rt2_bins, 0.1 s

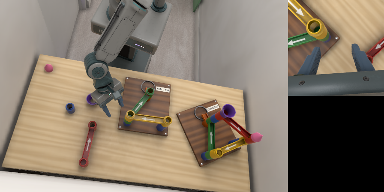R 554 141 938, 24 42 -88, 87 -49 0, 56. Base. Camera 818 200 1769, -40 4 -92, -30 94 17

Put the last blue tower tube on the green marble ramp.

0 130 117 125 128 128 114 125 128 128 128
